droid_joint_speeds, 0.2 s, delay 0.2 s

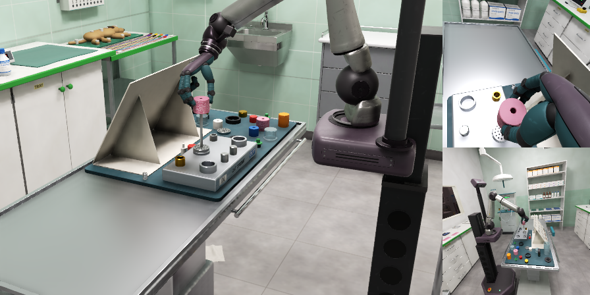R joints -17 19 -20 106 57 59 -73, 470 149 211, -28 24 -93, 68 73 -1, 38, tips 16 19 125, 24 73 126, 6 72 125, -10 43 56, -22 42 51. Torso joints 740. Base. Camera -77 1448 635, 32 -87 -37, -94 -35 0

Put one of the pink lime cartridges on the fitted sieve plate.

[0.11, 0.29, 0.14, 0.10, 0.30, -0.19, -0.43, 0.76, 0.000, 0.000, 0.000, 0.000, 0.000, 0.000, 0.000, 0.000, 0.000, 0.000, 0.000, 0.000, 0.000, 0.000, 0.000, 0.000, 0.000, 0.000, 0.00]
